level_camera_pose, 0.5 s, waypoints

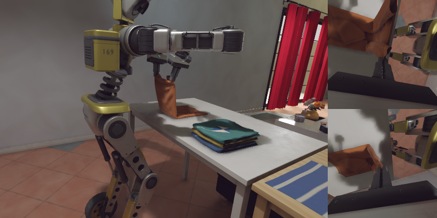R 55 145 1086, -26 95 14, -81 -14 -57, 4. L -36 146 1231, 1 96 -29, -85 -14 -50, 4. Base. Camera 1130, 2 28 96, 100 -6 0
R514536521474595514419486443004 L491537558501596471415486450004 B500500500

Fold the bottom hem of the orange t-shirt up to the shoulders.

R508545518472595513419484443006 L485545554500595470415484451006
